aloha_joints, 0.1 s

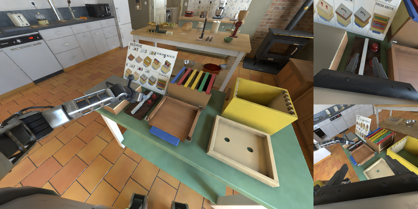R joints -19 56 71 126 -64 91 -16, 303 -355 380, 62 60 -50, 67 -74 -6, 110. L joints 47 43 -62 89 -142 41 30, 602 182 77, 70 -27 -66, -36 -93 0, 40. Torso joints 440. Base. Head 9 46. Camera 120 13 514, 69 11 -72, 16 -99 0
[0.825, 0.743, -1.084, 1.562, -2.477, 0.715, 0.515, 0.36, -0.323, 0.973, 1.233, 2.205, -1.109, 1.597, -0.283, 1.00, 0.440, 0.000, 0.000, 0.000, 0.156, 0.802]

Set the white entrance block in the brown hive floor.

[0.795, 0.725, -1.086, 1.523, -2.503, 0.674, 0.514, 0.36, -0.324, 0.973, 1.233, 2.205, -1.109, 1.597, -0.283, 1.00, 0.440, 0.000, 0.000, 0.000, 0.153, 0.802]
